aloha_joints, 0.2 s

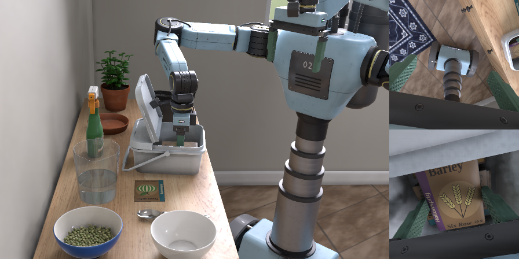R joints 96 51 -109 108 -90 75 -73, 425 -247 61, -1 0 -100, -76 -65 1, 81. L joints 131 21 -100 80 127 -102 60, 422 86 405, 0 0 -100, 0 -100 0, 110. Torso joints 236. Camera 1393 537 678, -73 -55 -41, -62 78 6
[2.288, 0.358, -1.741, 1.400, 2.217, -1.774, 1.055, 1.00, 1.672, 0.886, -1.906, 1.887, -1.579, 1.315, -1.282, 0.74, 0.236]

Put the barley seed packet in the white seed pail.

[2.290, 0.356, -1.740, 1.395, 2.219, -1.779, 1.053, 1.00, 1.672, 0.882, -1.923, 1.884, -1.585, 1.297, -1.281, 0.71, 0.234]
